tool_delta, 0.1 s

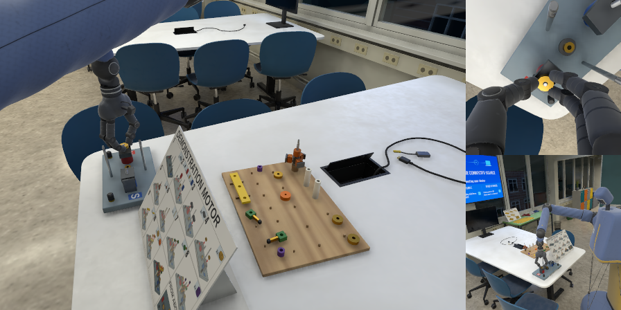R -375 553 899, 0 100 1, -57 0 -82, 16, tips 0 -19 176, 15 19 177, -15 19 178. Base. Camera 650, 0 56 83, 100 1 0

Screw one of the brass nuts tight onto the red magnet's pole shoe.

R501501498500500549485t500522490i500485494m500483494 B500500500
